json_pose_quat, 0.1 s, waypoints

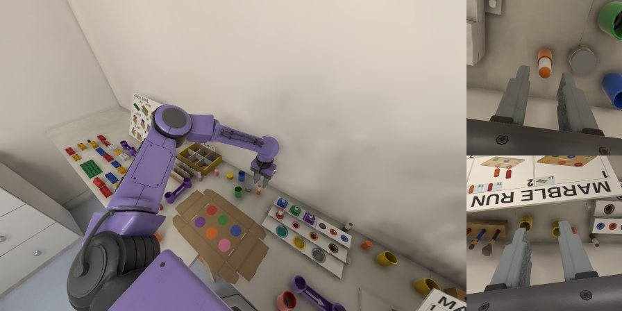R 417 -339 319, 0 1 -100, -18 98 1, 33. L 558 201 89, 0 -1 -100, 2 100 -1, 33. Base. Head 35 42. Camera 119 48 657, 61 43 -67, 57 -82 0
{"right": {"position": [0.417, -0.339, 0.319], "rotation": [0.001, -0.092, 0.996, 0.004], "gripper": 0.033}, "left": {"position": [0.558, 0.201, 0.089], "rotation": [0.001, -0.011, -1.000, 0.003], "gripper": 0.033}, "base": [0.000, 0.000, 0.000], "head": [0.610, 0.732]}

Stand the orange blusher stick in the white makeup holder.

{"right": {"position": [0.417, -0.340, 0.319], "rotation": [0.001, -0.092, 0.996, 0.005]}, "left": {"position": [0.558, 0.201, 0.059]}, "base": [0.000, 0.000, -0.001], "head": [0.607, 0.732]}
